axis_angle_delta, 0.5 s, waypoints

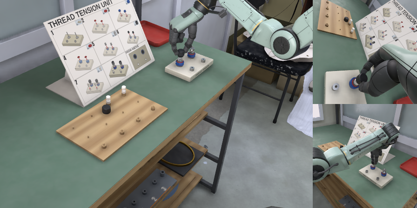R 673 2 95, 0 0 -100, 57 82 0, 10, tips 14 36 149, 25 76 150, 8 54 84, -13 51 75. Camera 4 1029 721, 48 -64 -59, -77 -63 6

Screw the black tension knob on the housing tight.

position: 0.0 0.0 0.1; rotation: -0.77 -0.22 -0.60 0.1; gripper: 1.8; thumb: 0.4 -0.5 0.0; index: -0.3 0.6 0.0; middle: 0.0 0.0 0.0; ring: 0.0 0.0 0.0
